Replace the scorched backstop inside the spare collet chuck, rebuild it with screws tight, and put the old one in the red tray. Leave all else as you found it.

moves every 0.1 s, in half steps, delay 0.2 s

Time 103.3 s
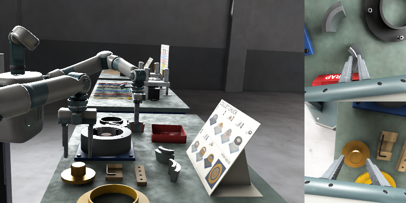C512 R440613512500600500599500512072e391556443 L483623670500600500488500599014e427541732

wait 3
R499522499 L497500500500500500516
R500544500 L497498500
R499558501 L497496500
R499556501 L499490499
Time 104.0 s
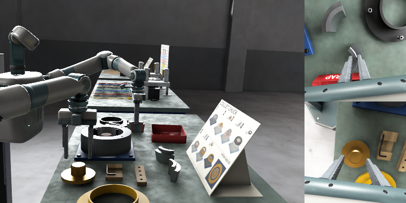C512 R440615512500600500599500512072e391556442 L483623670500600500488500599030e427541732

R497546500 L497468497
R499534501500500500500 L492446486
L478434450e507458469
R497508500 L463438409500500500540e520448448
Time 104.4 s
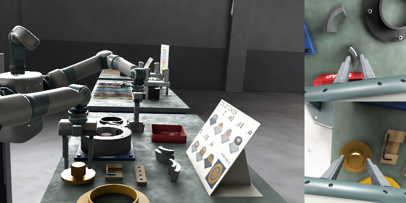C512 R440625512500600500599500512072e392560442 L483620669500600500488500599030e426540732

L451448376500500500540e533444429
L445458360500500500521e540448417
R499498501 L442466355e542450407
L441470353e544452400
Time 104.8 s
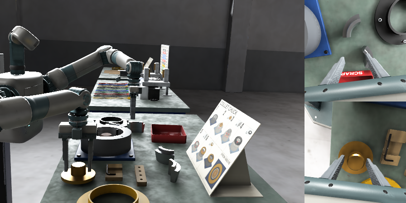C512 R440627512500600500599500512072e392562442 L477610654500600500488500599070e428532725

L441478353e543456393
L441482353e541460386
L441488353e537464378
L441490353e532468372
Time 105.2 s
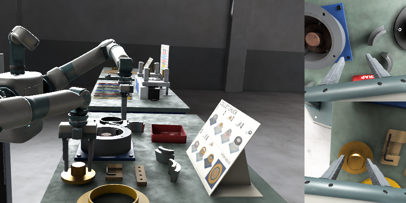C512 R440626512500600500599500512072e392562442 L467606629500600501488499599072e435523708

L441496356e528472368
L445504363
L457534398
L471566437
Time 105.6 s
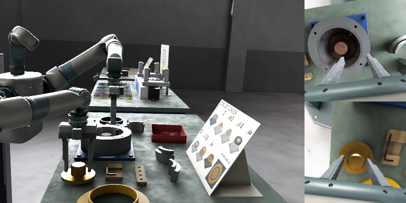C512 R440627511500600500599500512072e392562442 L458605603500600501488499599072e441516687

L487584474
L495580491e526536476
L497562500
L499542501
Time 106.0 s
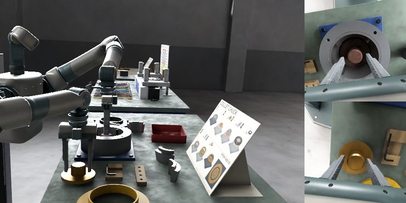C512 R440627512500600500599500512072e392562442 L453615592500600501488499599072e446518672

L499524501
L497510503500500500460
R499498501 L497504503500500500460
L499502501500500500460
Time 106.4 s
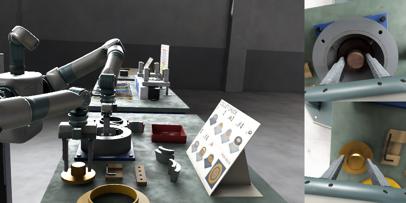C512 R440626512500600500599500512072e392562442 L453623592500600500488500599072e448522670

L499502501500500500490
L499502501500500500490
L499502501500500500490
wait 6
R500498503
hold
hold
hold
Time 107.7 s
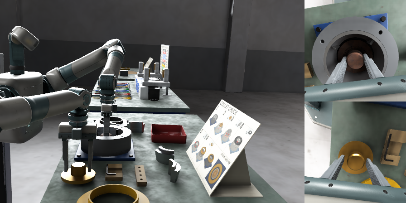C512 R440627511500600500599500512072e392562442 L453623592500600500488500599054e448522670

R500498503500500500460 L499472501
R500500503500500500460 L499440501
R497496503500500500460 L499398501
R497490503499500499490 L501366501e461444522
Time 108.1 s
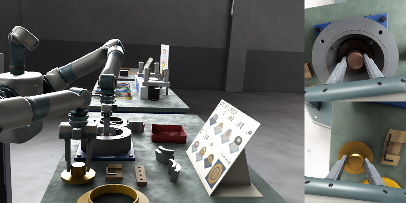C512 R440627512500600500599500512054e392562442 L453622592499600501488499599054e448522670

R497464503500500500490 L515352513e462448532
R497432506500500500490 L535368533e469466543
R501394521 L564408558e485494555
R504372543 L586452578e499518561
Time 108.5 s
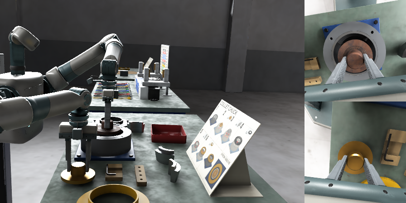C512 R440626511499600500599501512054e392562442 L455604593499600501488499599054e443515673

R510368575 L600484590e509532560
R516388603 L605494591e511538553
R519416624e594424582 L605494591e509538546
R517440637e600432593 L604494589e510538540
